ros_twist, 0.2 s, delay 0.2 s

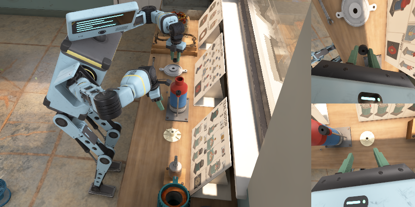R 443 -183 227, 33 8 -94, 19 -98 -2, 60. L 475 268 188, 0 1 -100, 93 -37 -1, 28. Base. Camera 581 -1389 1360, -10 72 -68, 99 13 0

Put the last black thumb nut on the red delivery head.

right_twist: {linear: {x: 0.000, y: 0.000, z: 0.000}, angular: {x: 0.00, y: 0.00, z: 0.00}}
right_gripper: {position: 0.060}
left_twist: {linear: {x: 0.034, y: -0.221, z: 0.071}, angular: {x: 0.02, y: 0.02, z: -0.30}}
left_gripper: {position: 0.000}
cmd_vel: {linear: {x: 0.000, y: 0.000}, angular: {z: 0.00}}
